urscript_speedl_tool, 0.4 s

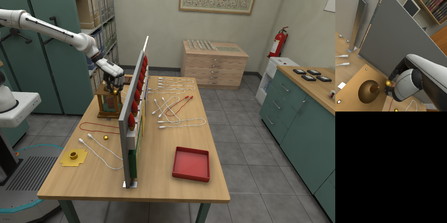R -273 561 996, -3 100 -9, 100 3 1, 10, tips 21 44 176, 22 86 178, 9 63 90, -14 60 80, -31 59 72. Base. Camera 753, 3 57 82, 100 -6 0

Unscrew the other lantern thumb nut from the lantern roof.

speedl(in_tool([0.000, 0.000, 0.000, 0.00, 0.00, 0.00]), a=5)
rq_move(223)
set_thumb([-0.003, -0.033, 0.005])
set_index([-0.003, 0.033, 0.005])
set_middle([0.000, 0.000, 0.012])
set_ring([0.000, -0.002, 0.011])
set_little([0.002, -0.002, 0.008])
set_base([0.000, 0.000, 0.000])
